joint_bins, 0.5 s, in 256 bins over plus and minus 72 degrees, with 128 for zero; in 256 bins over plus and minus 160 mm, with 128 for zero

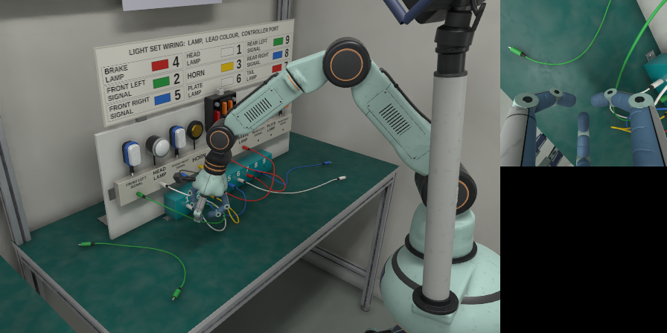R joints -27 30 94 -1 35 94, 503 278 122, 18 15 -97, 39 -92 -7, 25, tips 0 -21 133, 18 10 133, -18 10 132. Torso joints 254. Base. Camera -205 989 774, 54 -71 -44, -79 -62 2

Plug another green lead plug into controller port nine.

126 147 116 186 143 90 45 128 128 128 128 128 128 128 128 128 128 128 128 128
